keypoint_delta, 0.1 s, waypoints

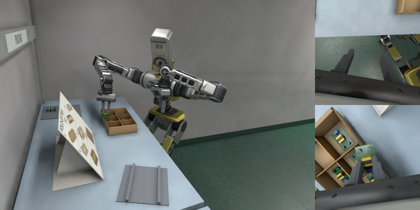R -283 523 1135, -1 98 -21, -100 -1 0, 21. L 62 404 997, 0 100 0, -15 0 99, 60. Base. Camera 615, 3 36 93, 100 -9 0

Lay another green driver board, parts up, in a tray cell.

R581498480494500508537501498 L500500500500500500500500500 B500500500
